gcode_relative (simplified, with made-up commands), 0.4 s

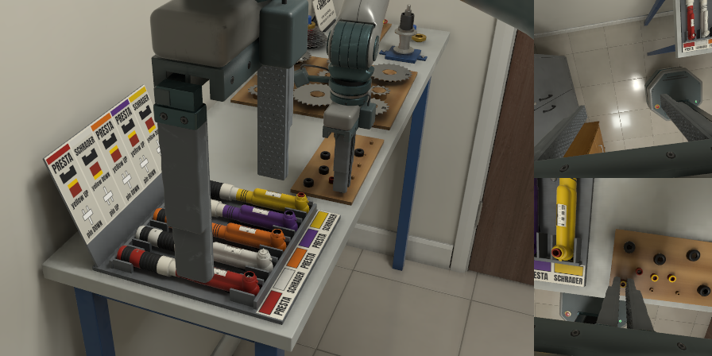R 452 -141 880, 0 0 -100, 1 -100 0, 11. L 360 500 1252, 0 0 -100, 0 -100 0, 128. Base. Camera 180 886 1542, 32 -79 -53, -92 -38 1

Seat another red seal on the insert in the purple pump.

T1 G91 G1 X4.8 Y15.8 Z51.7 A0.0 B0.0 C0.0 S0.4
